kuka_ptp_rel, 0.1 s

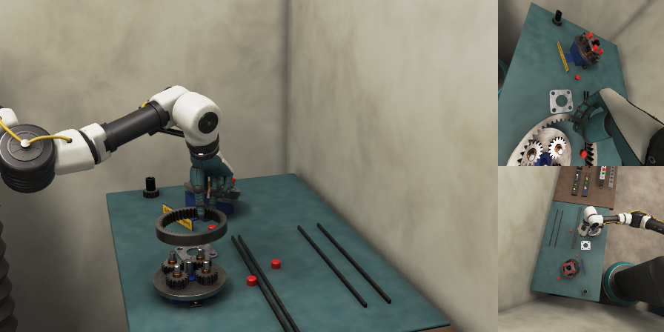R joints 17 49 87 61 -88 -37, 432 -495 978, -21 -17 -96, 78 56 -27, 6, tips 15 36 124, 23 57 125, 5 57 124, -10 43 56, -22 42 51. Torso joints 459. Base. Camera -256 -1482 1491, 60 73 -33, 77 -64 -1

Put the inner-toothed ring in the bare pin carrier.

PTP_REL {A1 -0.71, A2 0.60, A3 0.23, A4 1.57, A5 -0.63, A6 -3.68}
GRIP(0.0)
